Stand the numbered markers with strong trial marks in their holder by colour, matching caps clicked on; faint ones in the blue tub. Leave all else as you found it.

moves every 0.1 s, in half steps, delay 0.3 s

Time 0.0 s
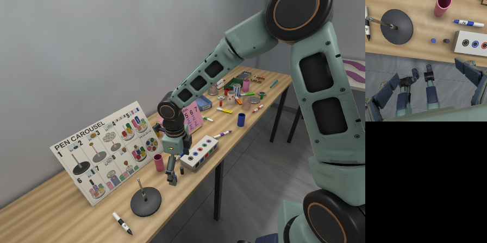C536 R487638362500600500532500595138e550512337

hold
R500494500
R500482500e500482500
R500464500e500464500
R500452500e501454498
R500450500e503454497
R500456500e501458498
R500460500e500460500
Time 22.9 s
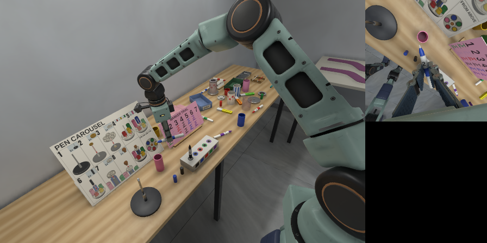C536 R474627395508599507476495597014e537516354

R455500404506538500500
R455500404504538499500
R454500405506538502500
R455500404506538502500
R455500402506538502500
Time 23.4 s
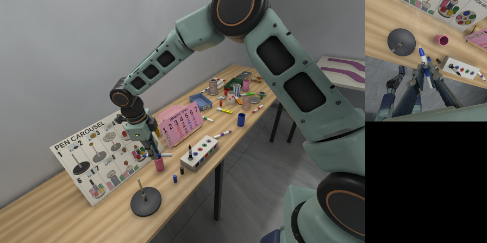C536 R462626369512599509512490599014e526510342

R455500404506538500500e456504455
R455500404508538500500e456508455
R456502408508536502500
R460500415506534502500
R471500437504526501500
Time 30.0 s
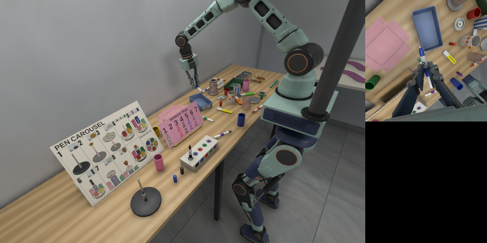C536 R512626513521598504589480541014e569512485

B512475500
B510478500
B509481500
B507485500
B505488500
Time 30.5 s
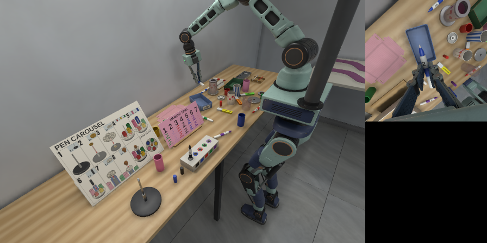C536 R517626531521598504589480541014e574512502

B504491500
hold
hold
hold
hold
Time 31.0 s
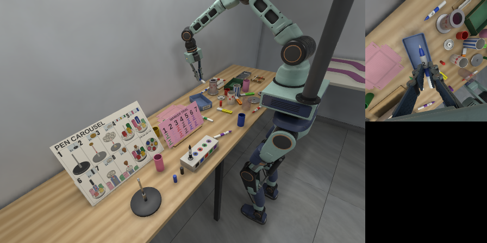C536 R520626539521598504589480541014e576512511

hold
hold
hold
R502522502
R504546503
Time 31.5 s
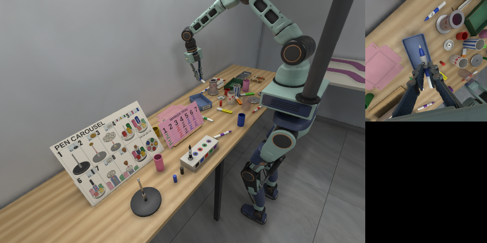C536 R519626539521598504589480541014e576512511

R507576505500502500500
R507592507
R507600509
R505592509500502502500
R504568503
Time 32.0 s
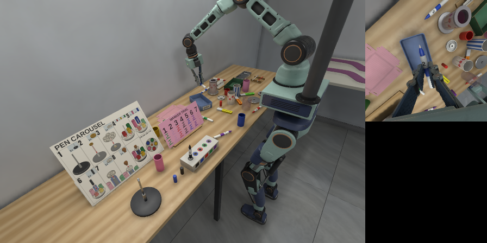C536 R521638540521598504589479540014e574516513

R502542500e496524513
R500518500e501510508
hold
hold
R500500500
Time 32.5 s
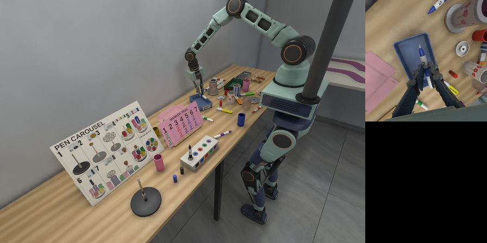C536 R522656541520598503590480539014e569528517

R500502500
R502510502500498500500
R504518503
R504530503500498500500
R502540504500496500500
R500546502500496500500
